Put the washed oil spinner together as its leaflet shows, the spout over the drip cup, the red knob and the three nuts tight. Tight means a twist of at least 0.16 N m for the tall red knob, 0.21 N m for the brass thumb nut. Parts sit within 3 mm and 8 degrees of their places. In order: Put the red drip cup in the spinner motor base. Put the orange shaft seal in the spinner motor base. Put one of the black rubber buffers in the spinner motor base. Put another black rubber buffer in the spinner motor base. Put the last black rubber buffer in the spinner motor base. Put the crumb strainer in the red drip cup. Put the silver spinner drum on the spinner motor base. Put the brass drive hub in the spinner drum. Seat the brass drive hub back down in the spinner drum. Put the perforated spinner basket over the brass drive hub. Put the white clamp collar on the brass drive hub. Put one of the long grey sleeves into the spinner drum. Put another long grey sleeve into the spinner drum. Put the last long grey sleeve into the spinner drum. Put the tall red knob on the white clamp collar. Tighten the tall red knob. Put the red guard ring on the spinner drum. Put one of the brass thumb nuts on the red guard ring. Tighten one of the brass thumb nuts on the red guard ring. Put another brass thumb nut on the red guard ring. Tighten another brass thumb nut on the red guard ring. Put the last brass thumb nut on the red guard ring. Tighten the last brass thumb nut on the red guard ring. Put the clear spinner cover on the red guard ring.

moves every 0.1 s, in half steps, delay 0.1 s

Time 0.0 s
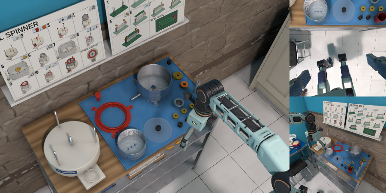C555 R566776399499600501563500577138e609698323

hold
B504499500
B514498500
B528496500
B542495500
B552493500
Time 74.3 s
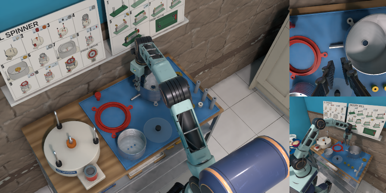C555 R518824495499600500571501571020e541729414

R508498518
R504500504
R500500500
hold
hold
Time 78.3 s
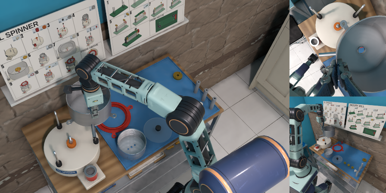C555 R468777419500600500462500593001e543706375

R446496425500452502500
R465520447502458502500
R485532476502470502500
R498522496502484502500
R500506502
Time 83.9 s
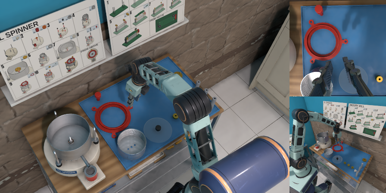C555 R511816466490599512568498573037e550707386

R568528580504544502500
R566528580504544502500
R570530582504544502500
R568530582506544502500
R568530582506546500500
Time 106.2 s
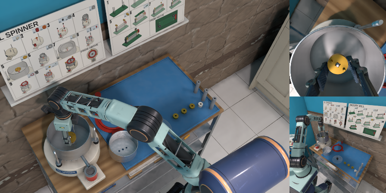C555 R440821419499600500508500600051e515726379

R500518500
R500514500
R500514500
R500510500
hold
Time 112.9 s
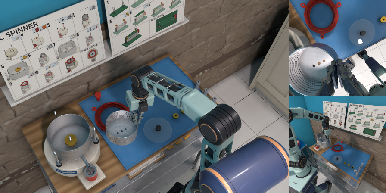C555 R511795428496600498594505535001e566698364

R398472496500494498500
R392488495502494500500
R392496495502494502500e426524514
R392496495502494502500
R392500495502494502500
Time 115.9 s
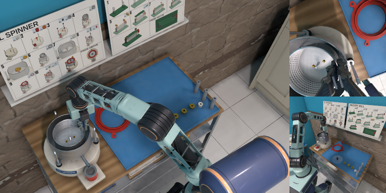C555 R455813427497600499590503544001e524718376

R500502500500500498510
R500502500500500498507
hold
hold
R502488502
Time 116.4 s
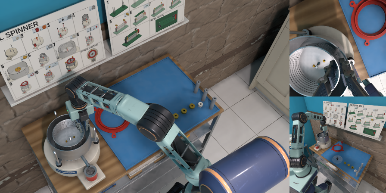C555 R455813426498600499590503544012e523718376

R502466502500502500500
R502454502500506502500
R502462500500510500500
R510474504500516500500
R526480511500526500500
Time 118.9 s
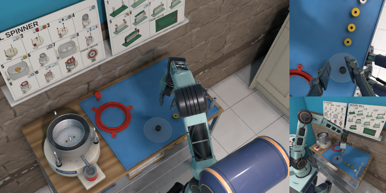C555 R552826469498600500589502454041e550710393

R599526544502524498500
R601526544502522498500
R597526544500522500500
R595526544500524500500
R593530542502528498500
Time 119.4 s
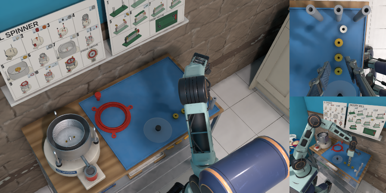C555 R579833480499600500577501436041e556718409

R581536536502532498500
R557534525502532500500
R536530515500532498500
R514520506502522498500
R502510502
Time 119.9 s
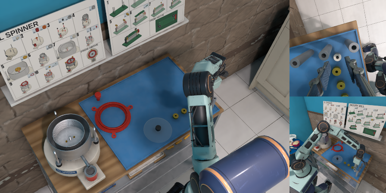C555 R598841488499600500555501417041e562728421

hold
R500500500500500500500
hold
hold
R498514500
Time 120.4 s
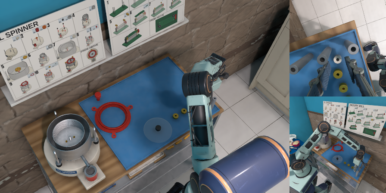C555 R599843489499600501552501414041e561729422

R498528500
R500536500
R500536500
R498530500
R498520500
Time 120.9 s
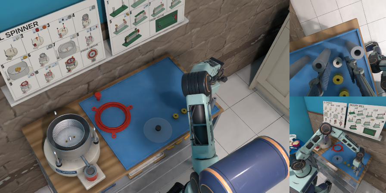C555 R598850489499600501552501414041e562732424

R500508500
hold
hold
R500500500500500500460
hold
hold
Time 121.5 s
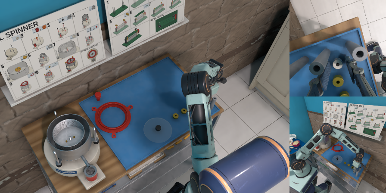C555 R598852489499600501552501414039e562733425

hold
hold
hold
R500490500
R500472500500498500500
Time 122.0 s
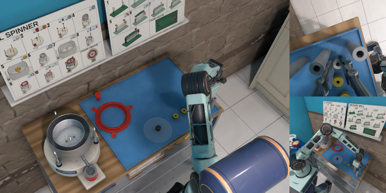C555 R598852489499600501552501414022e562733425

R500462500500496500500
R496466498500494500500
R480466494500492500500
R458462481500490500500e473472467
R435458470500488500500
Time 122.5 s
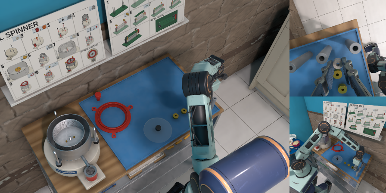C555 R597844488499600501556501417022e561728421

R413460460498488500500
R405462456498490500500
R403466456498492500500
R403468456498492500500
R403468456498492500500
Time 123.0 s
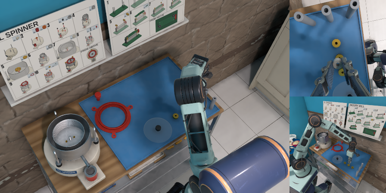C555 R574833478499600501563502423022e551718406

R405468456498492500500
R403466456500492500500
R405468458500492502500
R403466456498492502500
R403468456498492500500
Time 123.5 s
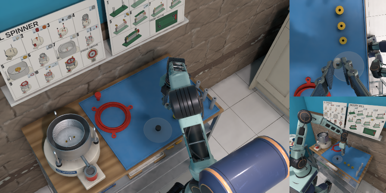C555 R547824467499600502569502428022e546710390

R403468456498492500500
R403468456498492502500
R403468456500492502500
R401466454500492500500
R405468456500492500500
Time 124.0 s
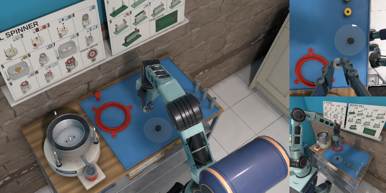C555 R520815455499600501574501433022e543707378

R405468458498492502500
R401466456498492502500
R401468454500492500500
R401468454500490500500
R403468456500490502500
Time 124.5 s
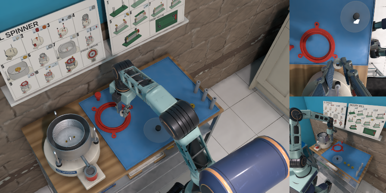C555 R494806443499600501579501439022e538708372

R401468456498492502500e462518485
R403468456498492500500
R403468456500492500500
R403468456500492502500
R401470456500492502500
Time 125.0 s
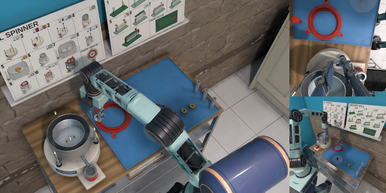C555 R467797431500600500584500445022e528713369

R405486458500490502500
R405514458500488502500
R427544466500486502500
R456566481500488502500
R484560494500492502500
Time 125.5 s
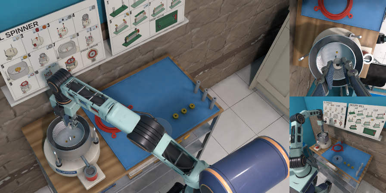C555 R443798420499600500589501454022e515723369

R496540498498494502500
R500518500
R502506502500500500500
hold
R500500500
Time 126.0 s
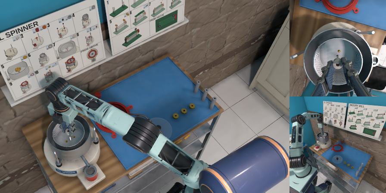C555 R441807419499600499591501458022e513726369

hold
R500508500
R500524498
R500532498
R500526498
R500518500
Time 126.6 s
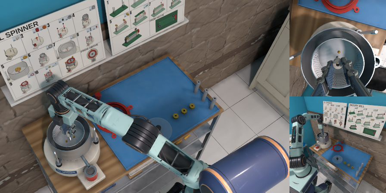C555 R440811419499600499591501458022e512726369

R500514500
R500520500
R500532500
R500536500
R500528500
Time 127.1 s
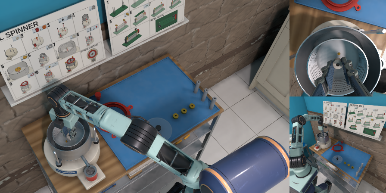C555 R440817419499600500591501458022e511728369

R500516500
hold
hold
R500502500500500500511
hold
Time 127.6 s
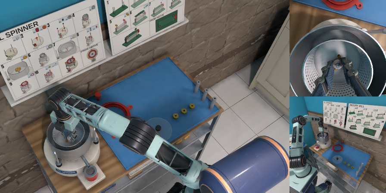C555 R440821419499600500591501458022e510729369

hold
hold
R500496500
R500480500
R500456500
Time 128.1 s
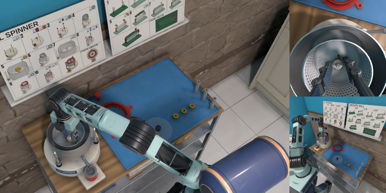C555 R440821419499600499591501458033e510729369

R500428500502498500500
R502408502504496498500
R510396506506494496500
R524400515506494496500
R549428531506494496500e530470495
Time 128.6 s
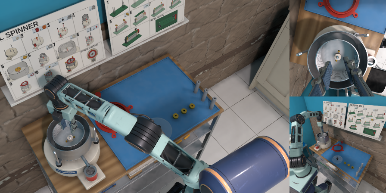C555 R442799420500600503592501461034e514724369

R575456548506494496500e542462493
R589490554506494496500
R593512556506496496500
R593520558506496496500
R595522558506496496500
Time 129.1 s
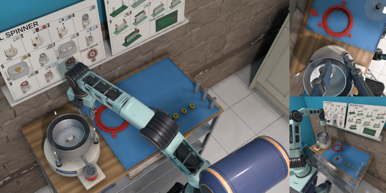C555 R463793432502600509594501466034e525714368

R593520556508494498500
R591520554508494498500
R593520556506496496500
R593522558506496496500
R593522556506496498500
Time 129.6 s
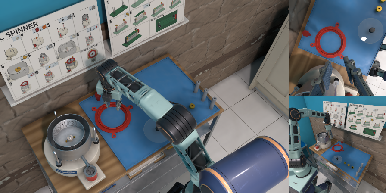C555 R489799448504599515596501470034e537708369

R593520556508494498503
R593520556508494496500
R591522556506496496500
R591520556506496498500
R593520556506496498500
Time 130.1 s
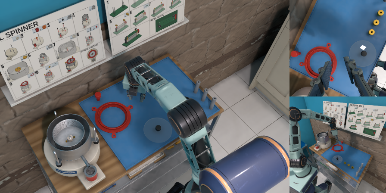C555 R514805463505598521597501475037e545705373

R593520554508496498500
R591522556508496498500
R591522556508494498500
R591522554506494498500
R593520556506496498500
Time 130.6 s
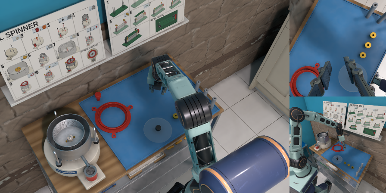C555 R540810477505596528598501480037e550705379

R591520556508496498500
R593522558508496498500
R595522556508496498500
R593520556508494498500e519516546
R593520556508494498500
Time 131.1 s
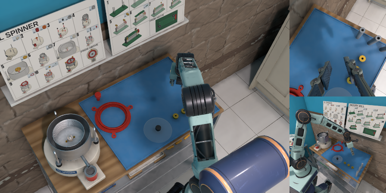C555 R565816492505594534599500484037e555708391

R591522556508496498500
R591522556508496500500
R581518550506496500500
R569514542506496498500
R545510527
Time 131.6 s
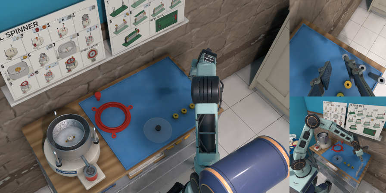C555 R589821507505592539599500488037e564713405

R524506515
R510502506502500500500
hold
hold
hold
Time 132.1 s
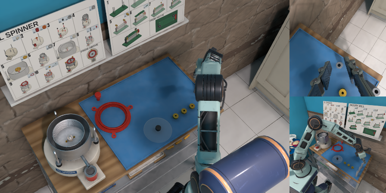C555 R594823509505591541599500489037e568715408

R500518500
R500538500
R500552500
R500552500
R500540500
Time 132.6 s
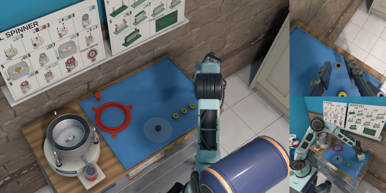C555 R594831510505591541599500489037e568718411

R500528500
R498514500
hold
hold
R500500500500500500463
hold
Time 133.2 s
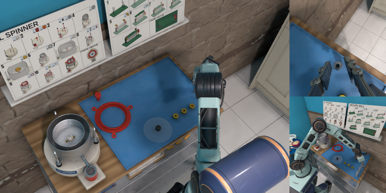C555 R594836510505591541599500489037e569720414

hold
hold
hold
hold
R500496500
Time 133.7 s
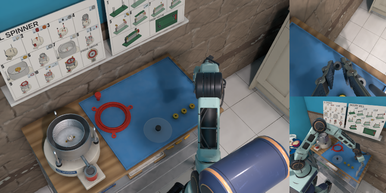C555 R594836510505591541599500489020e569720414

R494482496500498500500
R480468492500496500500
R450462479500494500500
R419464468500490502500
R409466462500488500500
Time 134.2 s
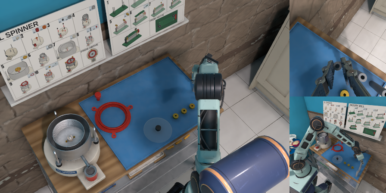C555 R589831508504591541600500492020e567716410

R405468460498486500500
R403468458498486500500
R403468458500486500500
R403468460500486500500
R403470460498486500500
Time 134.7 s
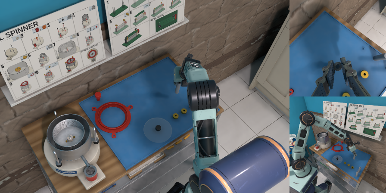C555 R563822497499591542600500504019e559709395

R405470460498486500500
R403468458500486500500
R405468460500486502500
R401468460498486502500
R403470460498486500500
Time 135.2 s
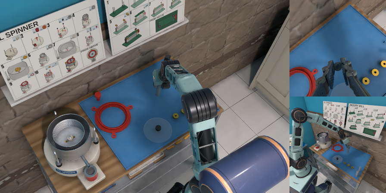C555 R537813486493591541599500517019e554705383

R403468460500486500500
R405468458500486500500
R405470458500486500500
R405470460500486502500
R403468460500486502500
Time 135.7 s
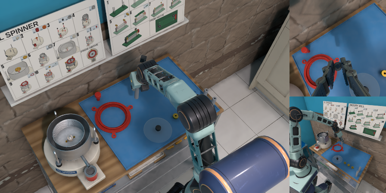C555 R510805475489591540596499530019e551703376

R403468460500486500500
R403470460500486500500
R403470460498486502500
R403470458500486502500
R405468460500486500500e466512489
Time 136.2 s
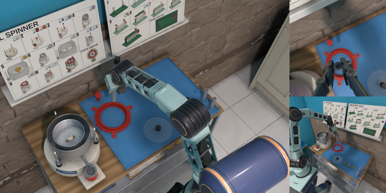C555 R484796465483591537591500542019e546704372

R405468460500486500500
R403470460500486502500
R405470460500486502500
R403470458500486502500
R405470460500486500500
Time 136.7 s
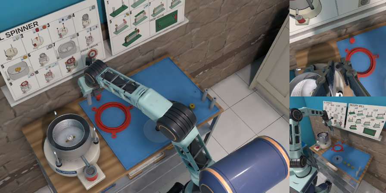C555 R457787454478591535585500553019e536709371

R401468458500486500500
R407470460500488502500
R413472464500488502500
R429478472502488502500
R450484481500492502500
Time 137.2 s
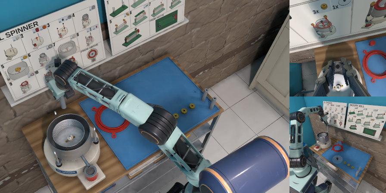C555 R432779443475591532578500563019e523717373

R474492489500496502500
R490496496
hold
hold
hold
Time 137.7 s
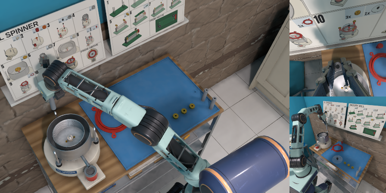C555 R425777440473591531575500566019e519721374

R500516502498500498500
R500532502496500496500
R500534502
R500522500
R500516498
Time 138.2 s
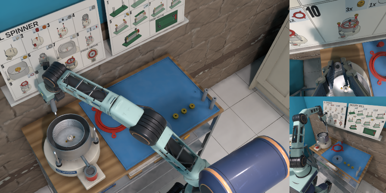C555 R425782441474592529575500566019e518722375

R500516500
R500532500
R500546500498500500500
R500556500
R500556500500500500500
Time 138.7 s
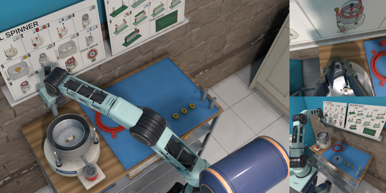C555 R425790440474592529575500566019e517722374

R500556500
R500556500
R502554500
R502552500
R500538500
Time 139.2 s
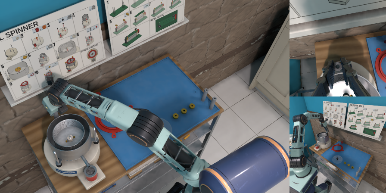C555 R424805441474592529575500566019e515724374

R500526500
R500510500
hold
R500502500
hold
R500502500500500500511
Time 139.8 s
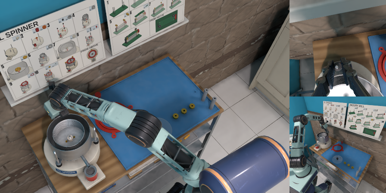C555 R424811441474592529575500566019e514725374

hold
hold
hold
R500494500
R500474500
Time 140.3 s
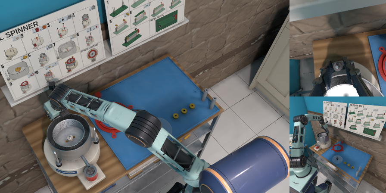C555 R424811441474592529575500566030e514725374

R502454500500502498500
R502452498498504498500
R506462496496508498500
R524472501496514496500
R546476507494518496500
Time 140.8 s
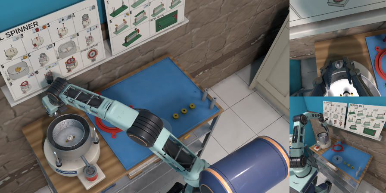C555 R425802440476593529576500564030e515724374

R572488518492518496500
R595502530494518496500
R603512534494516496500
R605514534494514496500e542470499
R607516539494514496500
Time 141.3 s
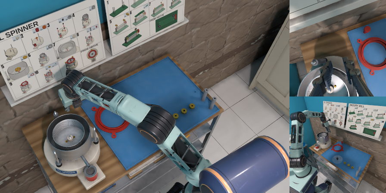C555 R446800445484595526586501550030e525716374

R607516537494514496500
R607516539494514496500
R603516536494514496500
R605516536494514496500
R607516537494514496500
